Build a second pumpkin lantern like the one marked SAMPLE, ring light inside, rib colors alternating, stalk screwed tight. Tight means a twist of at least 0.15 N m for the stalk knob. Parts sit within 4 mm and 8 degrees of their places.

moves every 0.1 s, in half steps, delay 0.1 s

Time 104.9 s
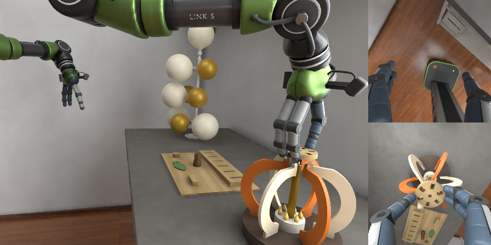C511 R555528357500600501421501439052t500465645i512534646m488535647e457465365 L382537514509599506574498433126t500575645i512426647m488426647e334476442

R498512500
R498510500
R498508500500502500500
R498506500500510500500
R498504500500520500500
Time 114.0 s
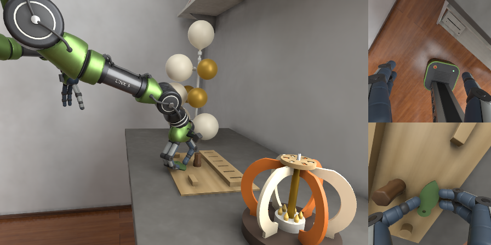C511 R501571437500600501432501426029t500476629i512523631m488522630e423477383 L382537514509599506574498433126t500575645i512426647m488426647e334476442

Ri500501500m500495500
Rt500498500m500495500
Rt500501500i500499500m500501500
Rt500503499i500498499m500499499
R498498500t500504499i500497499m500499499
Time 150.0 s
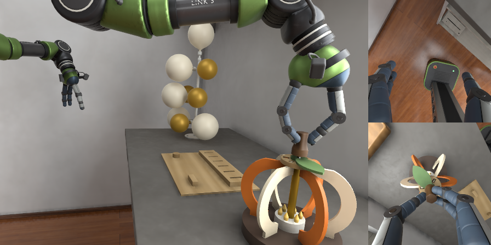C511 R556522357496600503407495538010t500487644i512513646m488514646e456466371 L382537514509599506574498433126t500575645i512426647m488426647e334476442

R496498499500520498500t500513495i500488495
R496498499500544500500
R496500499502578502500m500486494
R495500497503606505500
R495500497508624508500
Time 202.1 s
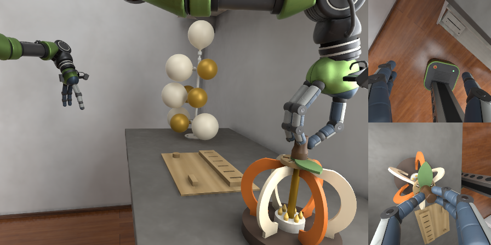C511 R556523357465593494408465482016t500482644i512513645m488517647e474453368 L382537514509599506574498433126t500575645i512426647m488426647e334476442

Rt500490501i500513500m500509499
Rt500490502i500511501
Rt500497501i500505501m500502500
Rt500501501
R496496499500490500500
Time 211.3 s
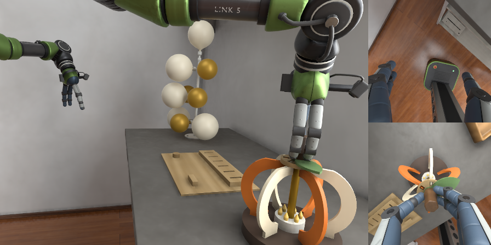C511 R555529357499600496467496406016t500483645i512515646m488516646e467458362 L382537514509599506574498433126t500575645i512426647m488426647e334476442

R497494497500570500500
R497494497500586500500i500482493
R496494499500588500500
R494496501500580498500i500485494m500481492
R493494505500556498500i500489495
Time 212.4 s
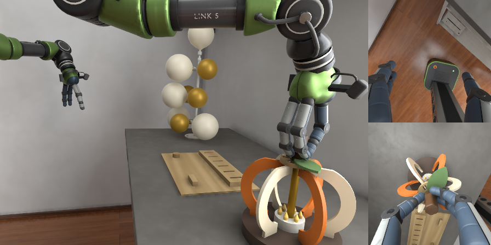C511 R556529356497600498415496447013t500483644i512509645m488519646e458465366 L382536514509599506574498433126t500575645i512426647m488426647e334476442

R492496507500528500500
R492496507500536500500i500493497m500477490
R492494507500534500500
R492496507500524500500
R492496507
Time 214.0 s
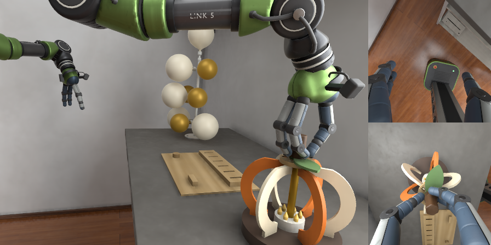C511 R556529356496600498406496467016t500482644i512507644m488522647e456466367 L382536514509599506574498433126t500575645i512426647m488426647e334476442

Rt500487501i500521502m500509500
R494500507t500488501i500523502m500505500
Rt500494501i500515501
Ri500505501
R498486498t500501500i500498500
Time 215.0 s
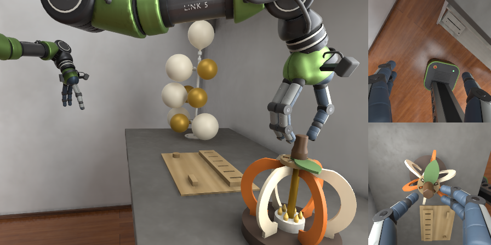C511 R553519359500600499407500463043t500469645i512529646m488530647e453468368 L382537514509599506574498433126t500575645i512426647m488426647e334476442

R380466588496448462500
R367472602496442462500
R369472602495442466500
R379474596496448472500
R398476582496458481500
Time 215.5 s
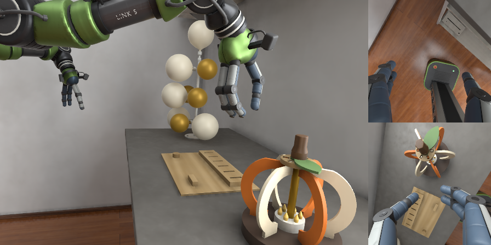C511 R528511378527596501431520430043t500469645i512529646m488530647e417478374 L382537514509599506574498433126t500575645i512426647m488426647e334476442

R421478562496472489500
R448484542
R471490522
hold
hold
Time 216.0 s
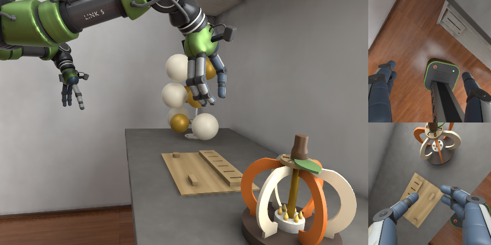C511 R518509387531595503441521422043t500469645i512529646m488530647e406478375 L382537514509599506574498433126t500575645i512426647m488426647e334476442

hold
hold
hold
hold
hold
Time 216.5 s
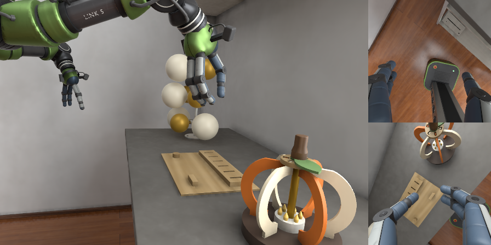C511 R518508387531595503441521422043t500469645i512529646m488530647e406478375 L382537514509599506574498433126t500575645i512426647m488426647e334476442

R498500500
hold
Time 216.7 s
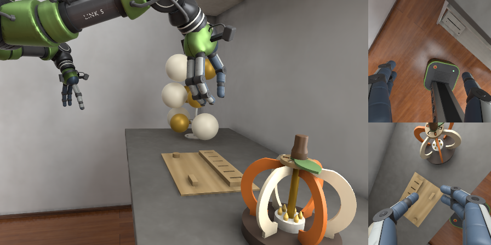C511 R518508387531595503441521422043t500469645i512529646m488530647e406478375 L382537514509599506574498433126t500575645i512426647m488426647e334476442

hold
hold
hold
hold
hold
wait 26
done
